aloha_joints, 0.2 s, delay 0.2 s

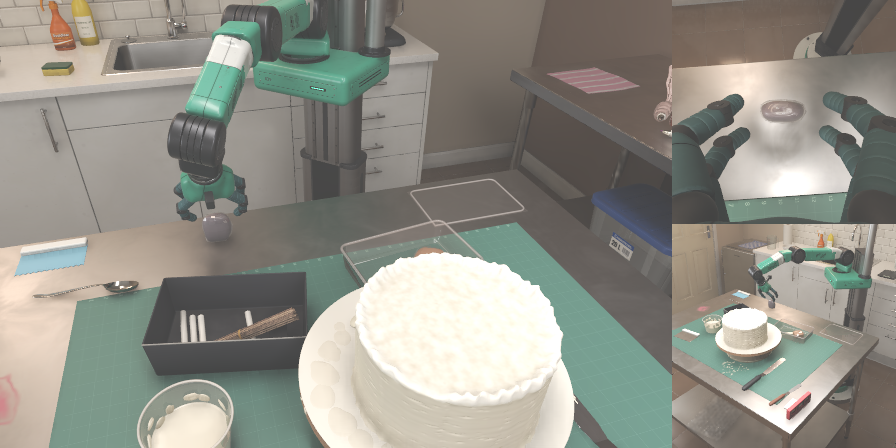R joints -18 77 36 -13 98 -112, 599 120 92, -42 -38 -83, -67 74 0, 72, tips 18 -44 147, 18 44 147, -18 44 147, -18 -43 146. Torso joints 936. Camera 1219 745 638, -72 -40 -57, -49 87 0
[-0.322, 1.345, 0.634, -0.229, 1.714, -1.949, 0.57, 0.018, -0.044, 0.147, 0.018, 0.044, 0.147, -0.018, 0.044, 0.147, -0.018, -0.043, 0.146, 0.936]

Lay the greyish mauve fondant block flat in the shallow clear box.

[-0.321, 1.365, 0.631, -0.225, 1.690, -1.946, 0.57, 0.018, -0.043, 0.147, 0.018, 0.044, 0.147, -0.018, 0.044, 0.147, -0.018, -0.044, 0.146, 0.936]
